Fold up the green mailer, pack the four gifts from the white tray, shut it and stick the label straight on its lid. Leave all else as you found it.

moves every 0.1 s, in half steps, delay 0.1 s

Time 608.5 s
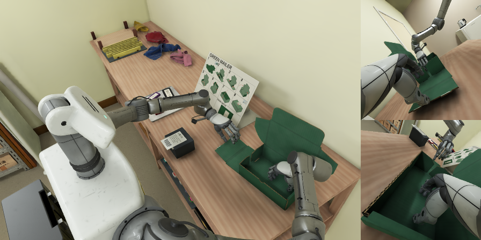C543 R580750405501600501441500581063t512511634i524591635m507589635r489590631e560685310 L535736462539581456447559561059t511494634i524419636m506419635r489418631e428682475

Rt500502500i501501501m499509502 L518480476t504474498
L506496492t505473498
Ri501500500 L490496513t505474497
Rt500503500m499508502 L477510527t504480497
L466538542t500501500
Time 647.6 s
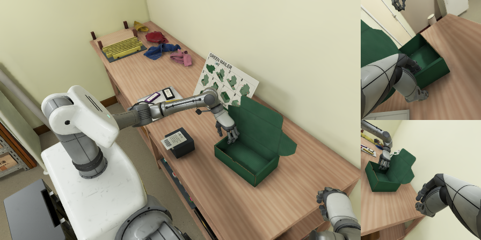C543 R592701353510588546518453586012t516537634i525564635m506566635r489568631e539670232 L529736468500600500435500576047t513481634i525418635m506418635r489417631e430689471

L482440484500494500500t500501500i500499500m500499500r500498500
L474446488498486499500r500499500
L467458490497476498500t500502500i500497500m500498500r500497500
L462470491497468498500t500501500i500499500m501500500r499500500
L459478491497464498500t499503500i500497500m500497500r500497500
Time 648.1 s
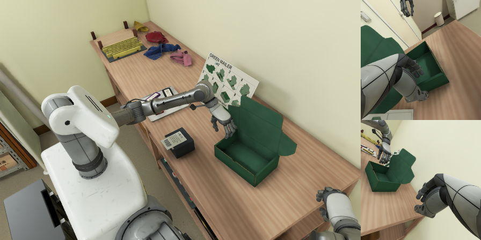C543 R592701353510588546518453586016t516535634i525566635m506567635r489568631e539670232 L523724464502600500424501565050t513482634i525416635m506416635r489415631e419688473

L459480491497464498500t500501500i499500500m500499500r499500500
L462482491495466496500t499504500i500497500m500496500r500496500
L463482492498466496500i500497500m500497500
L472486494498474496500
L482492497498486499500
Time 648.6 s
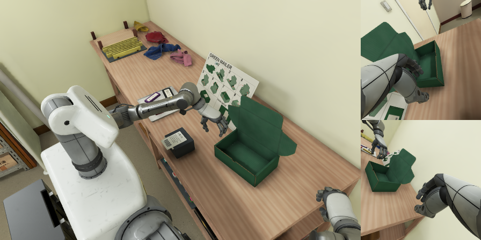C543 R592701353510588546518453586016t516534634i525566635m506567635r489568631e539670232 L514719462505600498408506539058t513486634i525412635m507412635r488412631e405693472

L490496500
L496498499
L498500499500500500500
hold
hold
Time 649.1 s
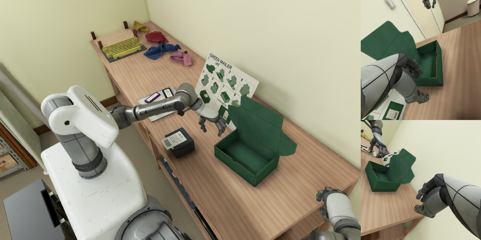C543 R592701353510588546518453586016t516534634i525566635m506567635r489568631e539670233 L513719462505600498407505537058t513486634i525412635m507412635r488411631e404693471

hold
B500501500
B501508497
L497498500 B502521493
B503536489
B504548486
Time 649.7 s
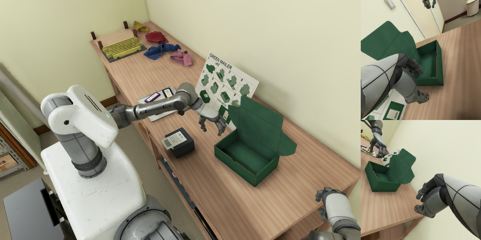C543 R590702354510588546520452586016t516534634i525566635m506567635r489568631e533670237 L512718464505600499408505538058t513486634i525412635m507412635r488411631e402693479

B506557483
B507562482
B507563481
B506560482
B505553484
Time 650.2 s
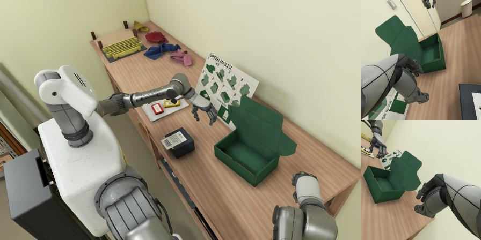C543 R575701372513588545525453585016t516534634i525566635m506567635r489568631e511670258 L504719487505600498410506544058t513486634i525412635m507412635r488411631e395693507

B504543487
B503531491
B501517495
R502502492
hold
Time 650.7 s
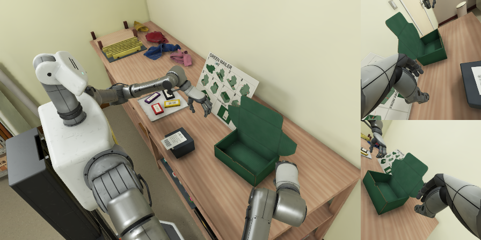C543 R567701382515588544528453584016t516534634i525566635m506567635r489568631e501670267 L500719499505600497412506547058t513486634i525412635m507412635r488411631e393693520

hold
hold
hold
hold
hold
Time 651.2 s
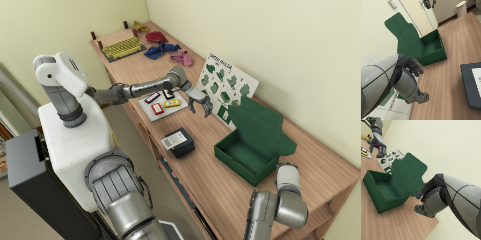C543 R567701381515588545528453584016t516534634i525566635m506567635r489568631e501670267 L500719498505600498412505547058t513486634i525412635m507412635r488411631e393693519

hold
L497498501500498500500
L488502516500484500500t500501500i500499500m500499500r500499500
L478504533500470500500
L472506542500462500500i500499500r500499500
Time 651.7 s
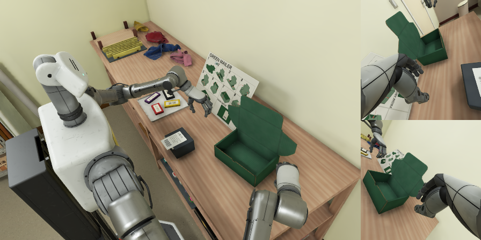C543 R567701381515588545528453584016t516534634i525566635m506567635r489568631e501670267 L499719500505600498409505541059t512487634i525412635m507411635r488411631e389694519

L472504542500460500500t500501500i500499500m500499500r500499500
L474504540499460502500t500501500i500499500r500499500
L475506541499460502500t500502500i500499500m500499500r500499500
L475506541500462500500i500499500m500499500r500499500
L474506540500462500500i500499500m500499500r500499500
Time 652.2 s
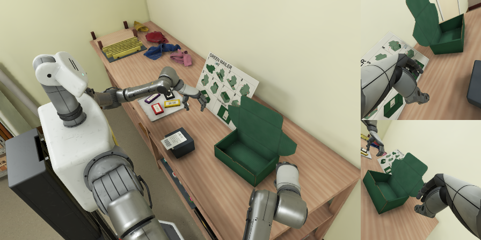C543 R567701381515588545528453584016t516534634i525566635m506567635r489568631e501670267 L493721511505600499400505506062t512488634i525410635m507410635r488410631e381698516

L474506540501462503500i500499500m500499500r500499500
L474506540501462503500t500501500i500499500m500499500r500499500
L475504541502460501500i500499500m500499500r500499500
L475504541500460500500t500501500i500498500m500499500r500498500
L474506540499462502500t500501500i500499500m500499500r500499500
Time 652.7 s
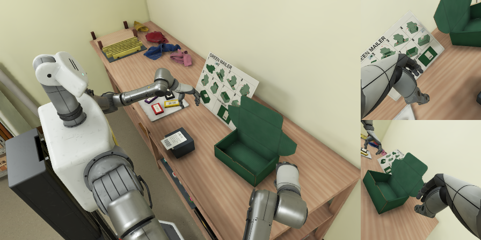C543 R567701381515588545528453584016t516534634i525566635m506567635r489568631e501670267 L486722522504600500405504470064t512489634i525409635m507409635r488408631e377702511

L474506540501462503500t500501500i500499500m500499500r500499500
L474506540502460501500m500499500
L475506541502460501500t500501500i500499500m500499500r500499500
L475506541499462502500t500501500m500499500
L475506541499462502500t500501500i500499500m500499500r500499500
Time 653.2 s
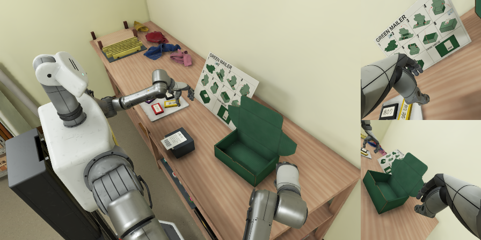C543 R567701381515588545528453584016t516534634i525566635m506567635r489568631e501670267 L480724533503600500421503439066t512490634i525408635m507408635r488407631e376706508

L474506540501462503500t500501500i500499500m500499500r500499500
L474506540501460503500t500502500i500499500m500499500r500499500
L475504541502460501500i500499500m500499500
L475504541502462501500i500499500m500499500r500499500
L474506540501462503500i500499500m500499500
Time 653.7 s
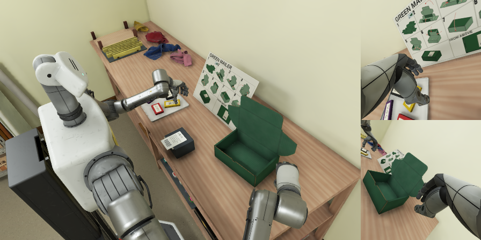C543 R567701381515588545528453584016t516534634i525566635m506567635r489568631e501670267 L474726544502600500447502415070t512492634i525406635m507406635r488406631e379709505

L475504541499462502500t500501500i500499500m500499500r500498500
L475504541499460502500i500499500m500499500
L475504541501460503500t500501500i500499500m500498500
L475506541501462503500i500499500m500499500
L475506541502462501500t500501500i500499500m500499500r500499500
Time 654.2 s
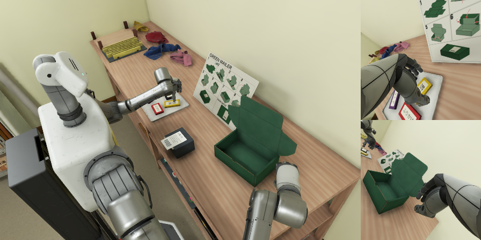C543 R567701381515588545528453584016t516534634i525566635m506567635r489568631e501670267 L467728555500600500480500402072t511493634i525405635m507405635r488404631e384710504

L476504537500464500500t500501500i500499500
L478504533500468500500
L484502523501478503500
L493500512501488503500
hold
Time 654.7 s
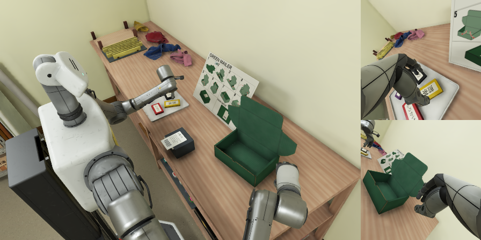C543 R567701381515588545528453584016t516534634i525566635m506567635r489568631e501670267 L463729563500600500507500400073t511494634i525404635m507404635r488403631e389710504

L497498501
hold
hold
L496524502500498500500r500501500
L494550506500496500500i500501500
L494558506500496500500t500499500m500501500
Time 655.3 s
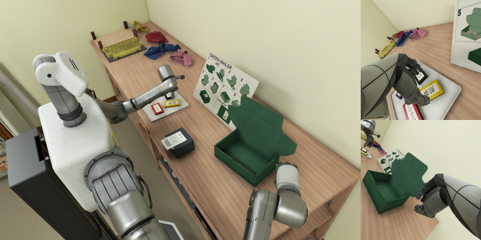C543 R567701381515588545528453584016t516534634i525566635m506567635r489568631e501670267 L462732564499600500509500400073t511494634i525404635m507404635r488404631e389711502

L495552504501496498500e495508490
L496546502
L496540502
L497538501
L498534499
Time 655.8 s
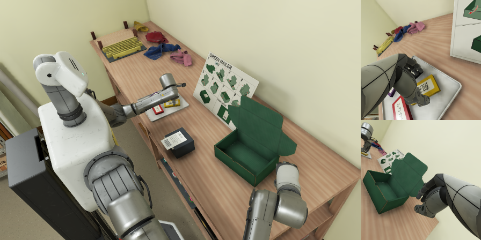C543 R567701381515588545528453584016t516534634i525566635m506567635r489568631e501670267 L462745565500600500511500401072t511493634i525405635m507405635r488404631e387714499

L498520499
hold
hold
Lt500499500i500502500m500502500r500502500
Lt501495500i500506500m500505500r500505500
Lt501492500i500509500m500508500r500509500
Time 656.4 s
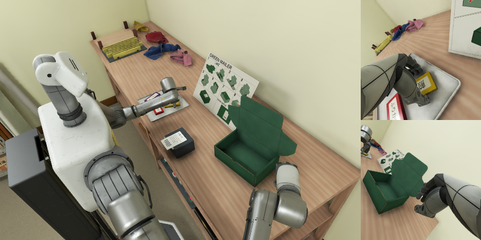C543 R567701381515588545528453584016t516534634i525566635m506567635r489568631e501670267 L462749565500600500511500401069t512492634i525407635m507407635r488406631e387714499

Lt502490500i500511500m500510500r500510500
Lt502489500i500511500m500511500r500511500
Lt502490500i500511500m500512500r500511500
Lt500499500i499500500m500499500r500505500
Lt500494499i499501499m500498499r500501500
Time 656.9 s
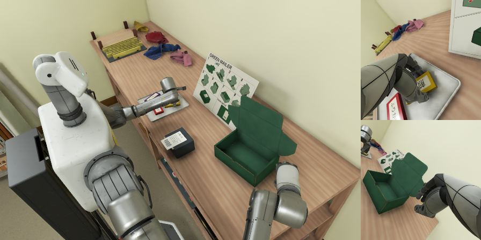C543 R567701381515588545528453584016t516534634i525566635m506567635r489568631e501670267 L462749565500600500511500401051t513486634i525419636m507419636r488419632e387714499

Lt501490499i499501499r500501500
Lt501490499m500501500r500501500
Lt501490499i500505500m500503500
Lt500491499
Lt500491499
L498496499t500491499
L499476497t500491499
